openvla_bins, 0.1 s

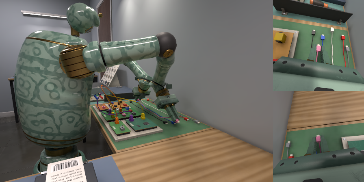R 187 131 751, 36 81 -46, -85 9 -52, 15. L 11 56 1119, -22 56 80, 95 -6 31, 15. Base. Camera 1121, 1 -98 -20

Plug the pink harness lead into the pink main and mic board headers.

124 112 129 140 111 135 0 126 113 121 113 144 128 0 128 128 128
